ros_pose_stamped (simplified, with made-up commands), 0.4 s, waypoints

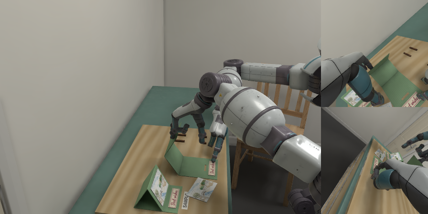R 635 -62 35, 19 -7 -98, 43 90 2, 0, tips 45 96 117, 40 136 150, 8 50 80. L 778 74 180, -6 2 -100, -88 48 6, 65, tips 22 -2 154, 22 -119 155, 8 -55 93. Camera 938 1025 719, -6 -92 -40, -100 7 -1
right_pose: {position: {x: 0.6354, y: -0.0623, z: 0.0351}, orientation: {x: 0.223, y: 0.970, z: -0.014, w: 0.100}}
right_gripper: {position: 0.0000}
right_thumb: {thumb_x: 0.0445, thumb_y: 0.0961, thumb_z: 0.1168}
right_index: {index_x: 0.0401, index_y: 0.1365, index_z: 0.1496}
right_middle: {middle_x: 0.0077, middle_y: 0.0500, middle_z: 0.0801}
left_pose: {position: {x: 0.7776, y: 0.0740, z: 0.1797}, orientation: {x: 0.510, y: -0.859, z: -0.025, w: 0.022}}
left_gripper: {position: 0.0646}
left_thumb: {thumb_x: 0.0216, thumb_y: -0.0017, thumb_z: 0.1537}
left_index: {index_x: 0.0218, index_y: -0.1188, index_z: 0.1547}
left_middle: {middle_x: 0.0083, middle_y: -0.0546, middle_z: 0.0929}

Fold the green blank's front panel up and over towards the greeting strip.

right_pose: {position: {x: 0.6363, y: -0.0633, z: 0.0225}, orientation: {x: 0.220, y: 0.969, z: -0.050, w: 0.097}}
right_thumb: {thumb_x: 0.0445, thumb_y: 0.0962, thumb_z: 0.1168}
right_index: {index_x: 0.0421, index_y: 0.1316, index_z: 0.1510}
right_middle: {middle_x: 0.0077, middle_y: 0.0500, middle_z: 0.0806}
left_pose: {position: {x: 0.7145, y: 0.0990, z: 0.1603}, orientation: {x: 0.477, y: -0.879, z: -0.007, w: 0.007}}
left_gripper: {position: 0.0719}
left_thumb: {thumb_x: 0.0215, thumb_y: 0.0039, thumb_z: 0.1526}
left_index: {index_x: 0.0215, index_y: -0.1235, index_z: 0.1541}
left_middle: {middle_x: 0.0082, middle_y: -0.0546, middle_z: 0.0922}
